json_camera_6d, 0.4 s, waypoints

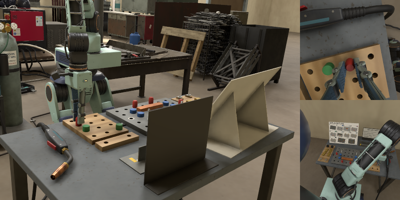R -270 64 1163, -6 95 30, -67 -27 70, 22. Base. Camera 488, 7 -95 -31
{"arm": {"position": [-0.270, 0.064, 1.163], "rotation": [-0.742, 0.159, -0.652, -0.668, -0.266, 0.695], "gripper": 0.022}, "base": [0.000, 0.000, 0.000]}

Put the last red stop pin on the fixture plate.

{"arm": {"position": [-0.231, 0.016, 1.167], "rotation": [-0.742, 0.157, -0.651, -0.667, -0.265, 0.696], "gripper": 0.000}, "base": [0.000, 0.000, 0.000]}
